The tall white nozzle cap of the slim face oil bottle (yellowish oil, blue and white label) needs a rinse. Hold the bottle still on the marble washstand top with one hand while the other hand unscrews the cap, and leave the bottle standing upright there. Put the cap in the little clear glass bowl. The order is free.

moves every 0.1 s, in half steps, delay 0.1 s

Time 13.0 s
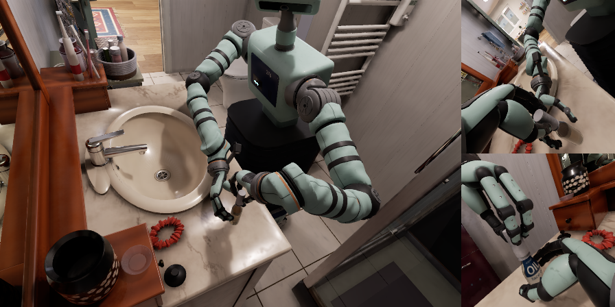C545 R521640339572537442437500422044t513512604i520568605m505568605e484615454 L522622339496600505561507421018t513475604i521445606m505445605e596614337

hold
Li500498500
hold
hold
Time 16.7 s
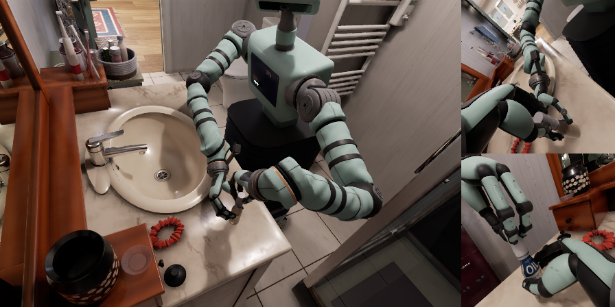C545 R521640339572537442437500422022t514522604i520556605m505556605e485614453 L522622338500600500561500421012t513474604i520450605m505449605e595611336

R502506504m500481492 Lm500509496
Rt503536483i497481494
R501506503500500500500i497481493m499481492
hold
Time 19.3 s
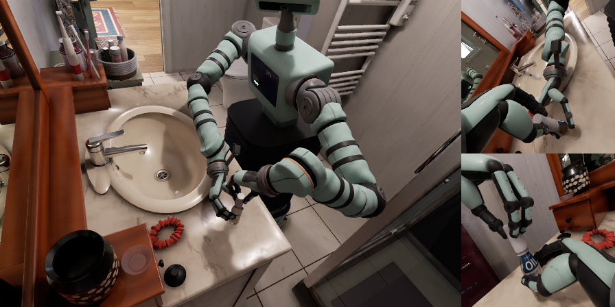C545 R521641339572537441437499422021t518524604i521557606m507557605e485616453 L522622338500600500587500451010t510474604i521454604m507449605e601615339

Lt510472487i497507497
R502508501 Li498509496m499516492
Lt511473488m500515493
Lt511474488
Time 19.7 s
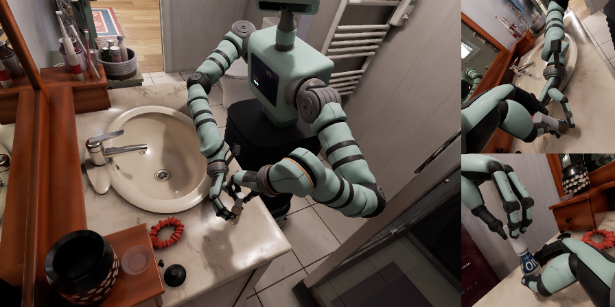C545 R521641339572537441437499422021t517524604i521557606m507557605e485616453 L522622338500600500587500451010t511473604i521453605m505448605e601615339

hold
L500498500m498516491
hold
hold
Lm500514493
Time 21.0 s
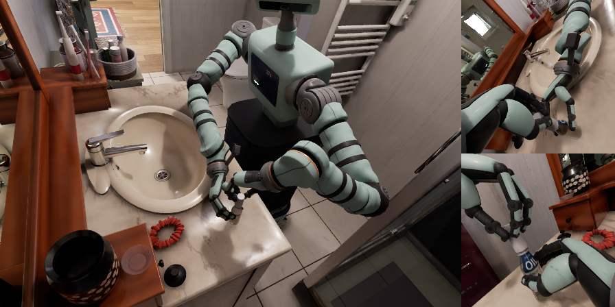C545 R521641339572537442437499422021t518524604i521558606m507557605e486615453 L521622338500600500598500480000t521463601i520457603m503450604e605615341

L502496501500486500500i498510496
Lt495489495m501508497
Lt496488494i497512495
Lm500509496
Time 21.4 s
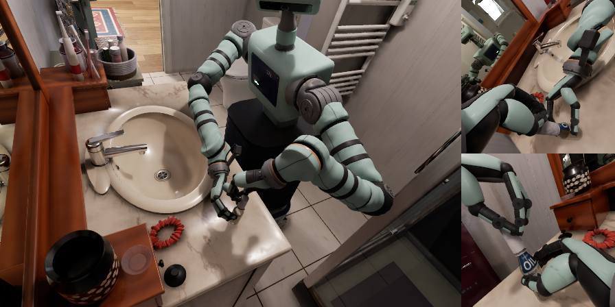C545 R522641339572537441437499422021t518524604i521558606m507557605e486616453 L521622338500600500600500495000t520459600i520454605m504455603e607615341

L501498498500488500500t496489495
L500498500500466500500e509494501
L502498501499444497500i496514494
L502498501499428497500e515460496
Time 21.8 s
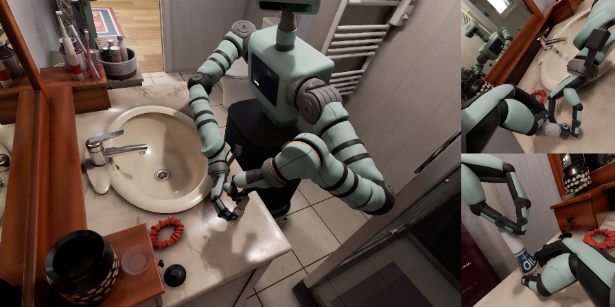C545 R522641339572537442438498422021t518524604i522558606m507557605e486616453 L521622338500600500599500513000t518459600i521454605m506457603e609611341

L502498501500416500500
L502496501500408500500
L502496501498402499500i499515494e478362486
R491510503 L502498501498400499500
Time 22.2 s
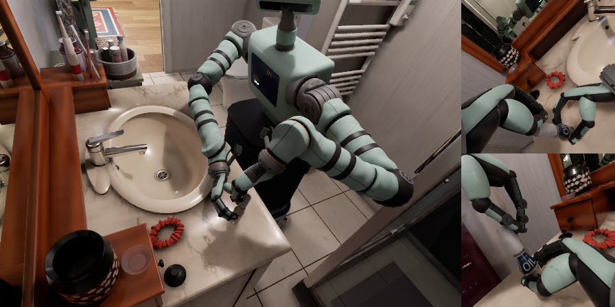C545 R522641339572537442438498422022t517523604i521557605m507557605e486616453 L521621338500600501570499571000t517458600i518453606m506457603e607589338

L502498501500400500500
L503496499498420499500
L503496499498460499500t499489495
L504498501i495513495m498508496
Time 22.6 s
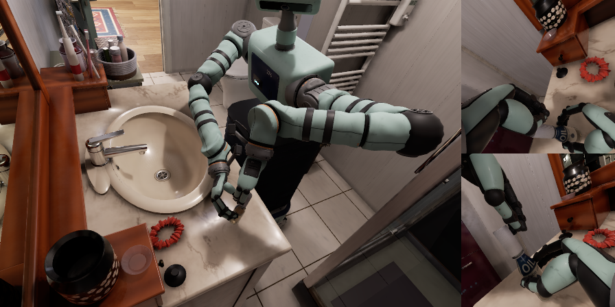C545 R522641339572537442438498422022t517521604i521555605m507556605e486616453 L521621338500600500518500598000t516458600i522455605m506457603e595558344

hold
R493510500 L504498501501500498500t500493497i496511495m499506497
Lt499501500i499507497m500502499
Lt499508502i501503499m501499501
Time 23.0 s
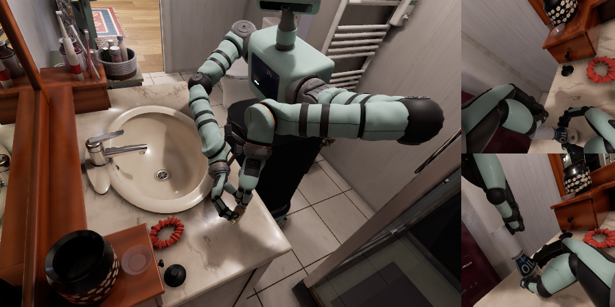C545 R522641339572537442438498422022t517521605i521554605m507555605e486616453 L521621337500600500513500599000t514458600i519455606m504458603e594556345

R492508502 L500498500500500500500t498508502m500499501
hold
hold
hold
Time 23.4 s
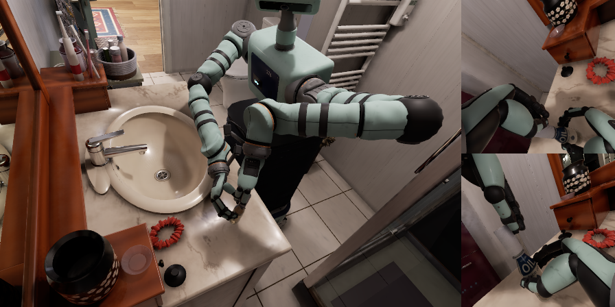C545 R522641339572537442438499422022t517521605i521555605m507555605e486616453 L521621337499600500513501599000t512466602i520457605m505455605e594555345

Li500501500
L500498500500500500500t501494498i499504499m500504498
Lt502485495i497509497m499508496
L502498501t503480492i497511495m499510494
hold
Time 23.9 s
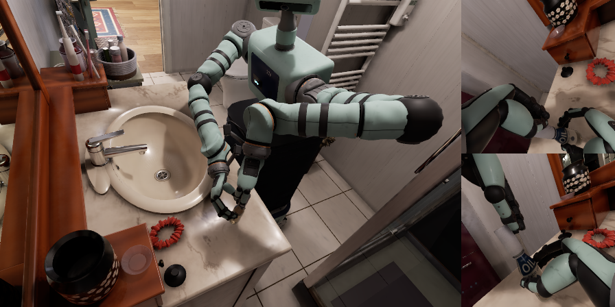C545 R522641339572537442438499422022t517521605i521555605m507555605e486616453 L520621337499600499513501599000t512463602i520459605m505457604e594555345

Lt503485493i497509495
Lt501496498i498500499m499501498
Lt500516503i501486502m500487501
Lt500530503i501472502m500478501
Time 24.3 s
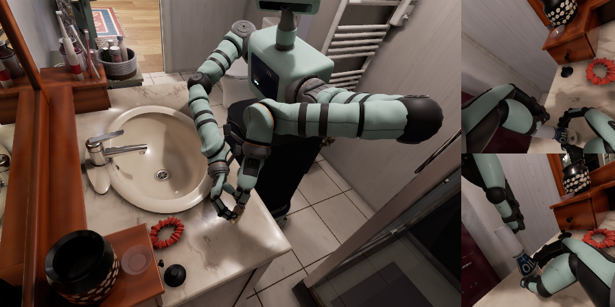C545 R522641339572537442438499422022t517521605i521555605m507555605e486616453 L520621337499600499513501599000t512460601i520459605m506455604e594555345

Lt500531503i501474502m500482501
Lt498526501i500482500m499485501
Li499493499m499493500
Lt500503500i499498499
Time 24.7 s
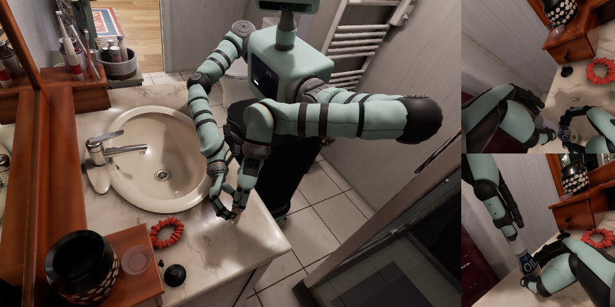C545 R521641339572537441437499422021t518521604i521555605m507555605e486616453 L520621337499600499513501599041t513488604i521433607m506435605e594555345

hold
R502508501 Lt500497501
hold
Lt500499500
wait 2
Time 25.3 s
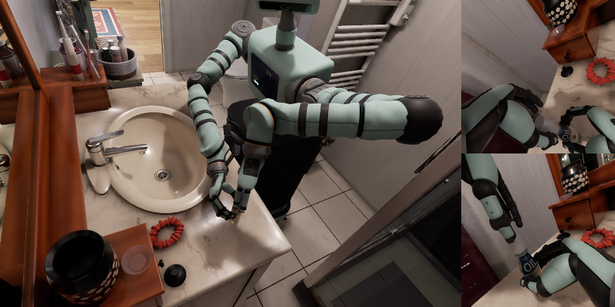C545 R521641339572537441437499422021t518521604i521555605m507555605e486616453 L520621337499600500513501599046t513490605i520431606m505431605e594556345

L504500505501538498500
L506504506502578497500e576682450
L507506504501592498500
L509506501500592500500
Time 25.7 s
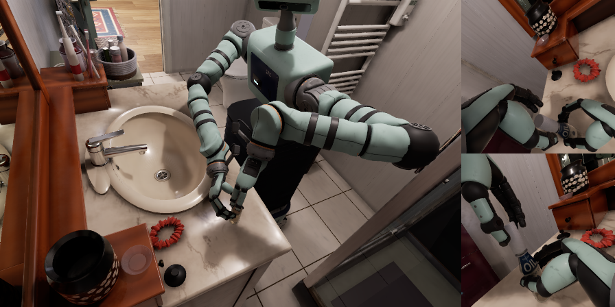C545 R521641339572537441437499422021t518522604i521555605m507555605e486616453 L521622338501600501549499587046t513490604i520431606m505431605e606587338

Rt498537482 L506504502499590502500
Rt500537482i497483493 L504504501499590502500e507620522
L501504498500590500500
L499504497500592500500e478558507
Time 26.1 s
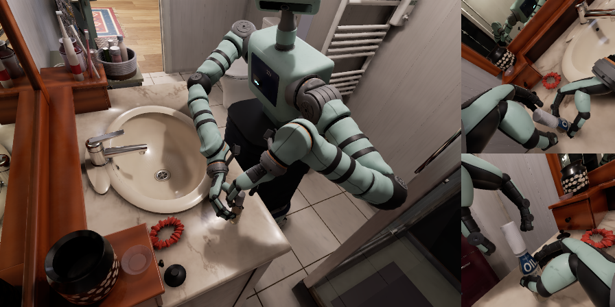C545 R521641339572537441437499422021t518522604i521555605m507555605e485616453 L522623338501600501594499535046t513490604i520431606m505431605e609613342

R502508501 L500504500500592500500
L499504502500590500500t500497500i500503500m500502500e462516492
L497502501500590500500t500494500m500503500
L497502501500590500500t500498500i500502500m500502500e453486481
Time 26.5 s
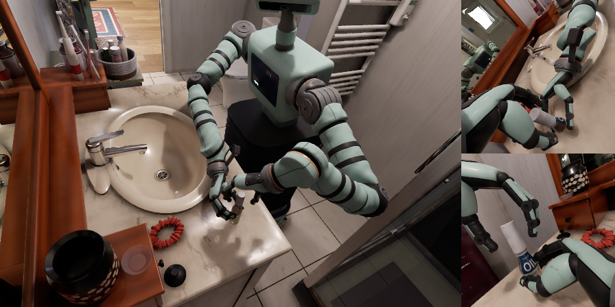C545 R521641339572537441437499422021t519522604i521555605m507555605e486616453 L522624338501600500594499466044t513489604i520432606m505432605e602618340

L499504502500590500500t500497500i500502500m500502500
L499504502500584500500t500490499i499506499m500506499
L499500502500550500500t500497500i500502500m500502500
L500496500500516500500t500490499i500506499m500505499
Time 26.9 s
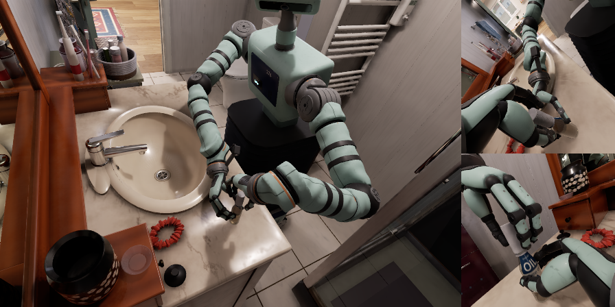C545 R521641339572537441437499422021t519522604i521555605m507555605e486616453 L521626338501600500555500417033t513482604i520437605m505437605e594612336

L502496501t500504500i500499500m500499500
hold
Lt500502500i500501500m500502500
R502508501 L497498501t500496500m500502500
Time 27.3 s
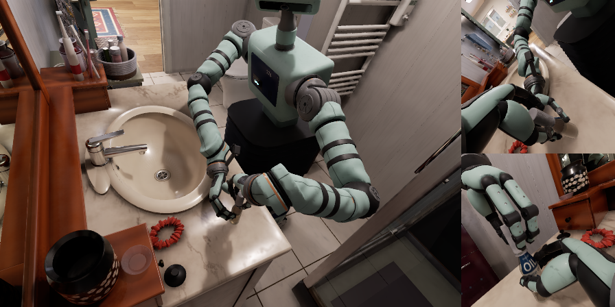C545 R521641339572537441437499422021t519522604i521555605m507555605e486616453 L522625338501600500553500415034t513483604i520437605m505437605e593612336

L497500501499500502500t500499500i500501500m500501500
L498500499t500496500i500504500m500504500
L500498500t500497500i500504500
Li500504500m500504500
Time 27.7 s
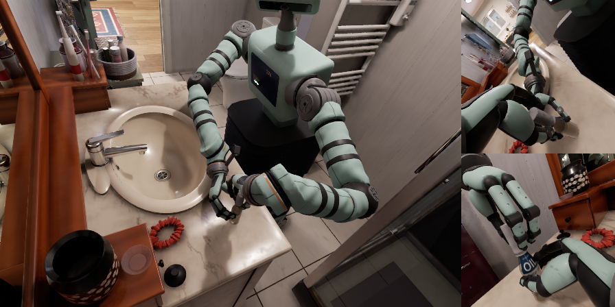C545 R521641339572537441437499422021t519522604i521555605m507555605e486616453 L521626338500600500553500415027t513480604i520441605m505441605e593612336

Lt500497500i500504500m500504500
Lt500497500i500504500m500504500
Li500504500m500504500
Lt500497500i500504500m500504500
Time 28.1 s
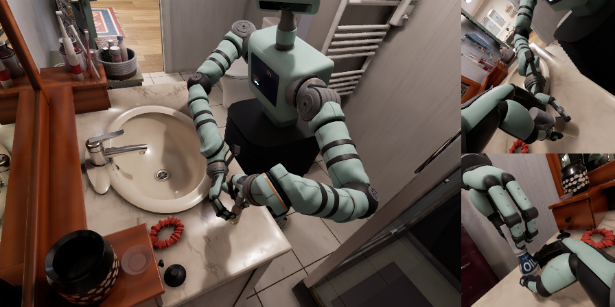C545 R521641339572537441437499422021t519522604i521555605m507555605e486616453 L521626338500600500553500415019t513477604i520445605m505445605e593612336

Lt499497500i500504500m500504500
Lt499502500i500499500m500504500
Li500499500m500504500
Lm500504500
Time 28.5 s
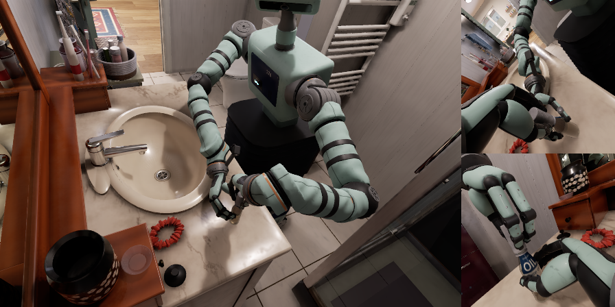C545 R521641339572537441437499422021t519522604i521555605m507555605e486616453 L521625338500600500553500415016t513477604i520447605m505450605e593612336

Lt500496499i500503499m500501499
Lt501490498i499505499m500502498
Lt501486496i499507498m500504497
Lt501490498i499505499m500504498
Lt501489497i499506498m500505498
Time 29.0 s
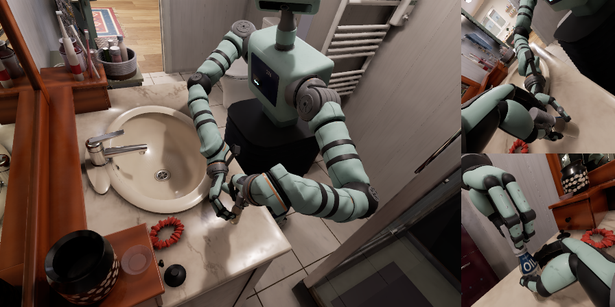C545 R521641339572537441437499422021t519522604i521555605m507555605e486616453 L521626338500600500553500415012t512474604i520448605m505451604e593612336

Li499507498
Lt501488497m500506498
Li499508498
Lt502487496
L500498500500498500500t502483495i498509497m499507497
L500498500500494500500t503474489i497514495m499512494
L502498501500488500500t504471487i497516494m499513493e502512504
L502498501500480500500t504470486i497517493m500514493
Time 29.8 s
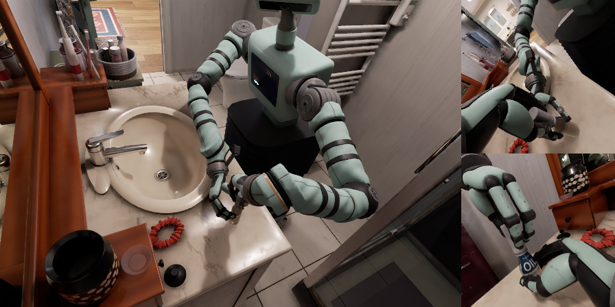C545 R521641339572537441437499422021t519522604i521555605m507555605e486616453 L521626338500600500556500417011t512473604i520448605m505452605e594613337

L500498500500472500500i497518492m500515492
L500498500500468500500t505469485
Rt498537482 L503498499500470500500t507466482i498519491m497517490
L502496501500482500500t508471486i499517493m502510494
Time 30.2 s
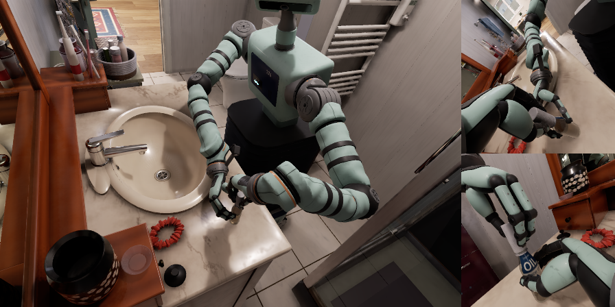C545 R521641339572537441437499422021t519522604i521555605m507555605e486616453 L521626338500600500572500431008t509472604i518449605m502455604e597616338

Li496518492m502507496
L499496502t509472485i491520491
Lt510470483i494523489
L502498501t510468482i495526488m499506498
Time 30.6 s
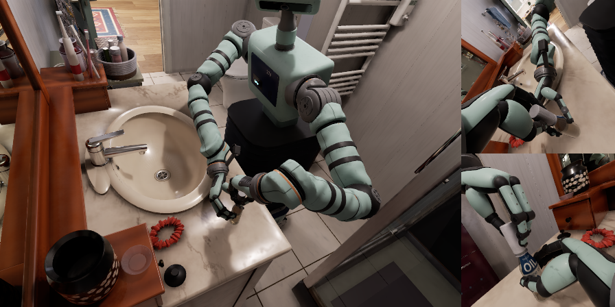C545 R521641339572537441437499422021t518522604i521555605m507555605e486616453 L521626338500600500576500434002t509469603i520447606m505460601e597616338

hold
hold
Lt512470483i493528487m500509494
L500498500500500500500
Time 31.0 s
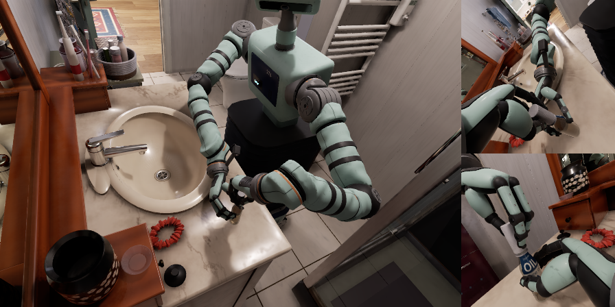C545 R521641339572537441437499422021t518522604i521555605m507555605e486616453 L521626338500600500576500435000t508467602i522447606m503463601e598616339

hold
R502508501 Lm499507494
Lt512471482m498506494
Lt513472483i494527487m498506495
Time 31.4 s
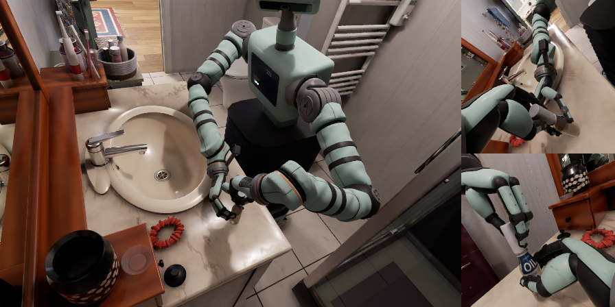C545 R521641339572537441437499422021t518522604i521555605m507555605e486616453 L521626337500600501576501435000t509467602i521447607m505463601e598616339

L501498503t506487493i497514495m498502498
Lt499503499i501500500m498498501
Lt500504499i500499500m499496501
Lt501503499i500498500m500494502
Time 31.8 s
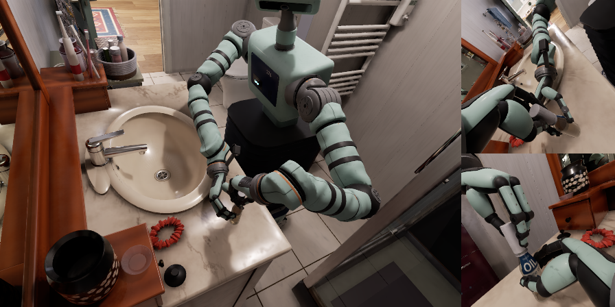C545 R521641339572537441437499422021t518522604i521555605m507555605e486616453 L521626337500600500576500435004t509471602i522446607m503463601e598616339

Lt501502499i499498499m500494501
Lt500502500i500497500m500495501
Lt501508502i499493499m500483503
Lt502513502i499489499m501476503
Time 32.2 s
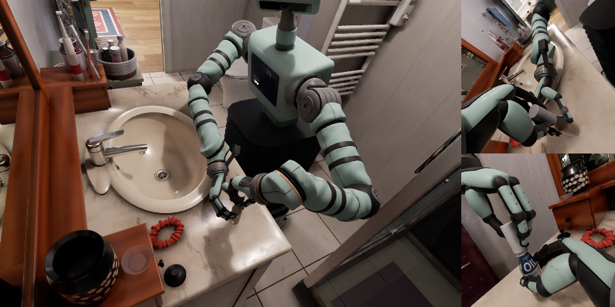C545 R521641339572537441437499422021t518522604i521555605m507555605e486616453 L521626337500600500576500435011t510474602i521443606m504457602e598616339

Lt503516502i499488499m502470502
Lt502511501i499493500m502483501
Li500498500m501495501
hold
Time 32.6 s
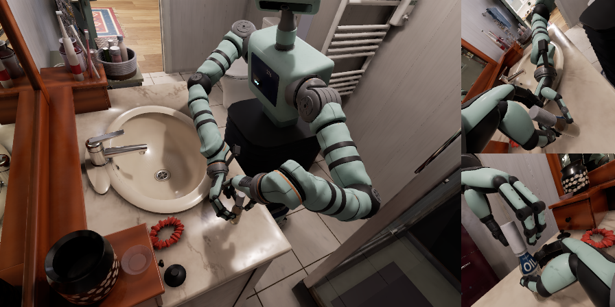C545 R521641339572537441437499422021t518522604i521555605m507555605e486616453 L521626338500600500576500435046t512489604i520431605m506429605e598616339

L503498502493508507500
L504496505482520517500t500499501m500502500
L506496506475528527500
L507496507472534534500
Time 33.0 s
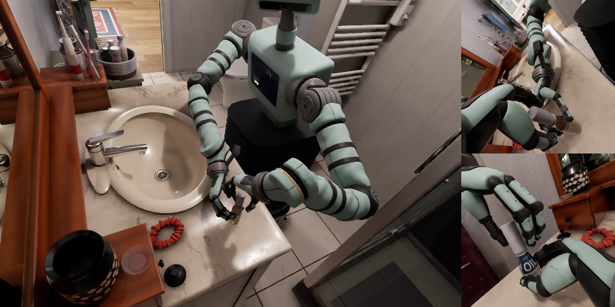C545 R521641339572537441437499422021t518522604i521555605m507555605e486616453 L521625338490599491569500427046t512490604i520432605m506432606e598621341

L508496506470540542500e491570532
L508498506469544547500e485580541
L509500504473546552500e482578546
L509500501478546555500e478572548
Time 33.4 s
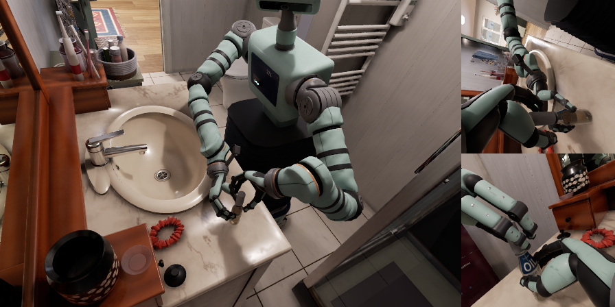C545 R521641339572537441437499422021t518522604i521555605m507555605e486616453 L522625338453586479542501409044t512489605i520432605m506432605e596638349

L507500500484544554500e475560546
L506500499489540550500m500501500
L506502499494536546500i500501500e496524524
L504502498497530541500t501491499i499505500m500505499e508512513
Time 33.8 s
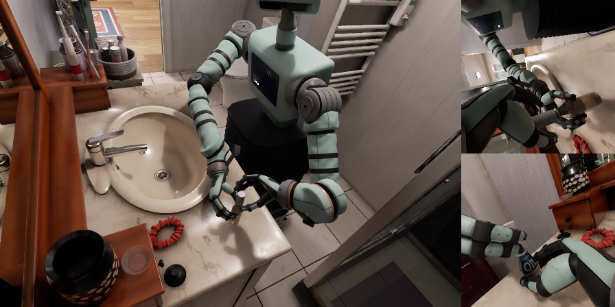C545 R521641339572537441437499422021t518522604i521555605m507555605e486616453 L523624339421560489514500401044t512489605i520432605m506432605e592647356

L503500499498520528500t500498500i500503500m500503500
Lt501492499i500504500m500505499
Lt500502500i501500500m500499500
Li500499500m500499500
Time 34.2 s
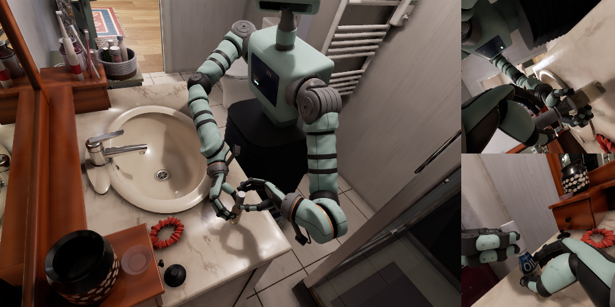C545 R521641339572537441437499422021t518522604i521555605m507555605e486616453 L523624339409542502498500400034t513483604i520436605m505437605e593649359

L500498500500500500500t500501500i500501500m500500501
Lt500499500
L498498499t500493499i499504499m500503499
L498498499500502500500t500498500i500503500m500503500
